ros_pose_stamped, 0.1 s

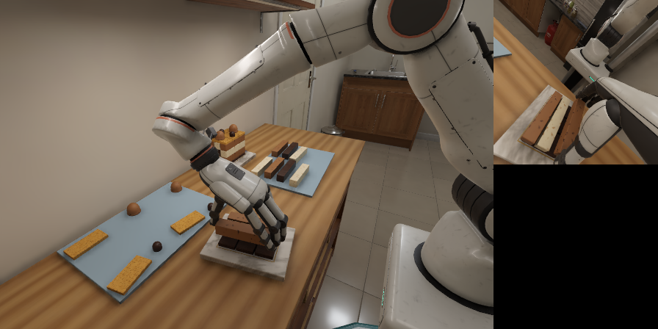R 497 121 94, -3 0 -100, -97 -22 3, 136, tips 21 -21 173, 30 146 178, 6 143 178, -18 139 173, -40 140 150. Base. Camera 261 506 509, 46 -75 -47, -85 -52 -1
pose: {position: {x: 0.4974, y: 0.1212, z: 0.0941}, orientation: {x: 0.782, y: -0.623, z: -0.009, w: 0.009}}
gripper: {position: 0.1363}
thumb: {thumb_x: 0.0211, thumb_y: -0.0205, thumb_z: 0.1725}
index: {index_x: 0.0298, index_y: 0.1462, index_z: 0.1777}
middle: {middle_x: 0.0058, middle_y: 0.1434, middle_z: 0.1780}
ring: {ring_x: -0.0180, ring_y: 0.1394, ring_z: 0.1725}
little: {little_x: -0.0396, little_y: 0.1398, little_z: 0.1498}
base: {forward: 0.0000, left: 0.0000, turn_left: 0.000}

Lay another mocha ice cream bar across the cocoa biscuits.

pose: {position: {x: 0.4970, y: 0.1203, z: 0.0899}, orientation: {x: 0.782, y: -0.623, z: -0.008, w: 0.012}}
gripper: {position: 0.1290}
thumb: {thumb_x: 0.0203, thumb_y: -0.0164, thumb_z: 0.1735}
index: {index_x: 0.0298, index_y: 0.1419, index_z: 0.1795}
middle: {middle_x: 0.0058, middle_y: 0.1391, middle_z: 0.1784}
little: {little_x: -0.0395, little_y: 0.1400, little_z: 0.1498}
base: {forward: 0.0000, left: -0.0001, turn_left: 0.000}
